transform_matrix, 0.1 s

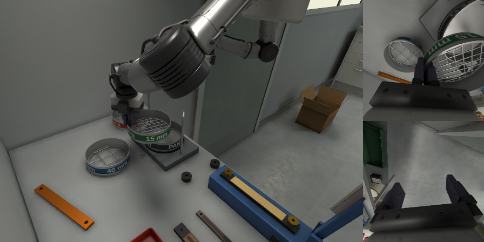R 240 -141 167, 0 0 -100, 0 -100 0, 94. L 387 351 145, 1 0 -100, -98 -18 -1, 5. Base. Camera 26 907 593, 24 -79 -56, -94 -33 6
right matrix: 1.000 0.000 0.000 0.240 0.000 -1.000 -0.001 -0.141 0.000 0.001 -1.000 0.167; gripper: 0.094
left matrix: 0.179 -0.984 0.006 0.387 -0.984 -0.179 0.004 0.351 -0.002 -0.007 -1.000 0.145; gripper: 0.005
base: 0.000 0.000 0.000

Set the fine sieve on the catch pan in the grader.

right matrix: 1.000 0.000 0.000 0.240 0.000 -1.000 0.000 -0.140 0.000 0.000 -1.000 0.167
left matrix: 0.308 -0.951 0.001 0.361 -0.951 -0.308 0.002 0.313 -0.002 -0.002 -1.000 0.140; gripper: 0.000
